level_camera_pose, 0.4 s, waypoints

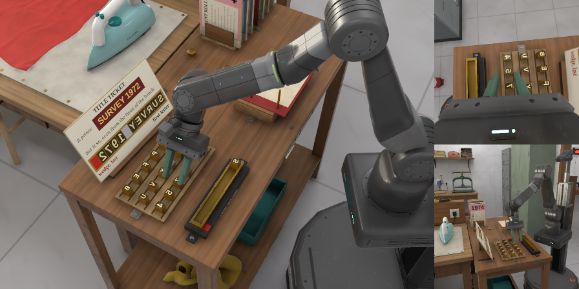R -109 1041 687, -26 85 -46, -87 1 50, 32. Base. Camera 1124, -1 80 60, 100 1 0
R473760422474585454413501550032 B500500500

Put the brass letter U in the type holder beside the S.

R455764415474585454413501549032
